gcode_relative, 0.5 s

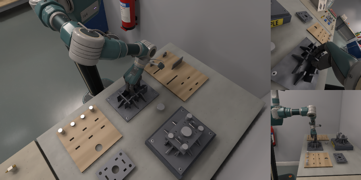R 467 -135 934, -3 -6 -100, -13 -99 6, 16, tips 15 31 124, 25 62 126, 6 62 126, -10 42 58, -22 41 52. Base. Camera 730 -511 1641, -30 44 -84, 85 53 -2

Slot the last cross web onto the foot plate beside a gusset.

G91 G1 X36.4 Y107.8 Z10.6 A-0.3 B-0.8 C27.5 S19.9
M100 (thumb) 0.0 1.4 0.0
M100 (ring) 0.1 -1.5 4.7
M100 (little) 0.5 -1.9 4.6
